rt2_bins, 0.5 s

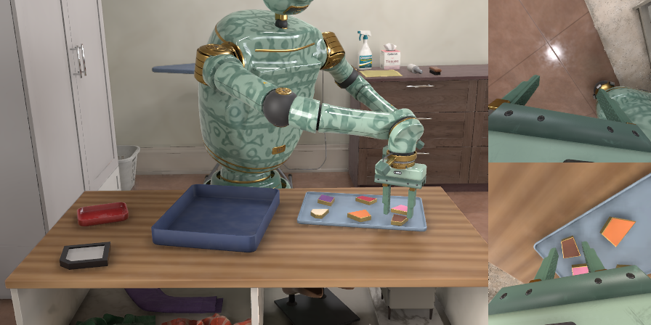R 685 -104 671, 0 1 -100, -95 -30 0, 46. L 286 491 512, 2 0 -100, 0 -100 0, 110. Camera 1398 -1224 1216, -72 63 -30, 67 75 -3

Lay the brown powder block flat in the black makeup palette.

0 129 128 118 128 128 128 147 128 128 128 128 128 128 0
